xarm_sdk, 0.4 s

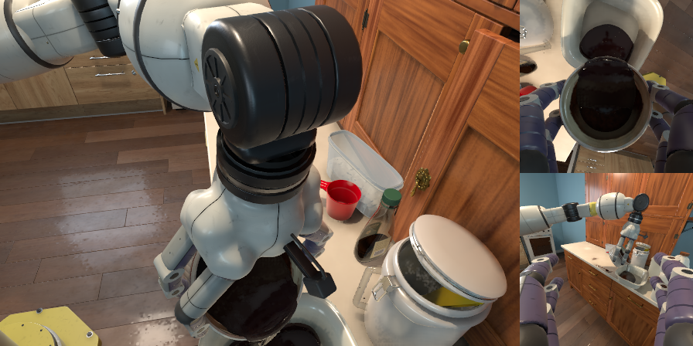R 654 -117 337, 18 98 -11, 98 -17 11, 202, tips 29 -117 235, 29 116 235, -29 116 235, -29 -116 235. L 850 295 193, -15 8 -98, -45 -89 0, 152, tips 30 89 234, 29 -89 235, -29 -87 235, -29 85 235. Camera 993 70 631, -34 65 -67, 88 47 1
right.set_servo_cartesian([654.3, -116.9, 337.4, 136.5, -81.1, 123.5])
right.set_gripper_position(850)
right.move_thumb(29.5, -116.6, 234.6)
right.move_index(29.5, 116.4, 234.7)
right.move_middle(-29.5, 116.4, 234.7)
right.move_ring(-29.5, -116.4, 234.7)
left.set_servo_cartesian([850.3, 295.5, 193.0, -179.7, 10.1, -26.9])
left.set_gripper_position(642)
left.move_thumb(29.8, 88.6, 234.1)
left.move_index(29.5, -89.4, 234.7)
left.move_middle(-29.5, -86.7, 235.1)
left.move_ring(-29.5, 85.3, 235.0)

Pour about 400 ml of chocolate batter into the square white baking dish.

right.set_servo_cartesian([653.8, -116.9, 337.7, 136.3, -81.1, 123.7])
left.set_servo_cartesian([850.0, 295.0, 197.5, -179.7, 10.2, -26.9])
left.set_gripper_position(580)
left.move_thumb(29.6, 53.2, 233.5)
left.move_index(29.5, -36.3, 231.0)
left.move_middle(-29.5, -34.5, 230.3)
left.move_ring(-29.5, 35.6, 230.2)
